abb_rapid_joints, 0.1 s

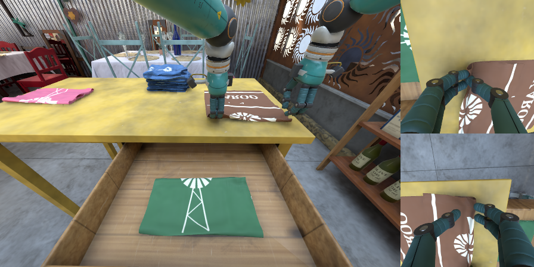R joints 96 50 -113 64 -65 54 25, 591 -291 849, 10 1 -100, -100 -1 -10, 24, tips 0 -21 146, 12 20 147, -12 20 147. L joints 94 2 -101 26 -72 63 41, 595 -53 825, 15 -5 -99, 99 -1 15, 0, tips 0 6 146, 12 -5 146, -12 -6 147. Torso joints 484. Base. Head 0 38. Camera 194 0 1053, 79 0 -62, 0 -100 0
T_ROB_R: MoveAbsJ [95.6,50.3,-113.2,64.2,-65.4,54.4,24.8], vmax, fine, tool0;
T_ROB_R: g_MoveTo 23.6;
T_ROB_R: Set_thumb [0.0,-20.7,145.6];
T_ROB_R: Set_index [11.5,19.7,146.7];
T_ROB_R: Set_middle [-11.5,20.3,146.8];
T_ROB_L: MoveAbsJ [94.3,1.8,-101.3,25.9,-72.5,63.0,40.8], vmax, fine, tool0;
T_ROB_L: g_MoveTo 0.0;
T_ROB_L: Set_thumb [0.0,5.6,146.2];
T_ROB_L: Set_index [11.5,-5.3,146.2];
T_ROB_L: Set_middle [-11.5,-6.3,147.1];
Set_torso [484.5];
Set_base [0.0,0.0,0.0];
Set_head [0.0,38.1];

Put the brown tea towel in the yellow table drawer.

T_ROB_R: MoveAbsJ [95.6,50.6,-113.6,65.4,-66.0,53.5,25.7], vmax, fine, tool0;
T_ROB_R: g_MoveTo 14.7;
T_ROB_R: Set_thumb [0.0,-16.2,144.1];
T_ROB_R: Set_index [11.5,16.3,145.7];
T_ROB_R: Set_middle [-11.5,16.8,145.8];
T_ROB_L: g_MoveTo 0.3;
T_ROB_L: Set_thumb [0.0,-21.5,128.8];
T_ROB_L: Set_index [11.5,14.0,135.7];
T_ROB_L: Set_middle [-11.5,14.9,135.4];
Set_base [-0.2,0.0,0.0];
Set_head [0.0,37.9];
